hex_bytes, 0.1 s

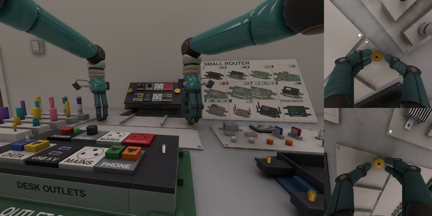R 102 106 463, 0 100 -5, 19 -5 -98, 30, tips 0 -24 146, 12 23 147, -12 23 147. L -247 112 518, 3 100 -4, -57 5 82, 31, tips 0 25 145, 12 -23 146, -12 -23 147. Base. Camera 134, 0 16 99, 100 0 0

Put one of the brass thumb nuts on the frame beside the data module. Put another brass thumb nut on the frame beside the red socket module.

804805827800800800C18800800800800800800800800800800800800800800800C14800800800800800800800800800800800800
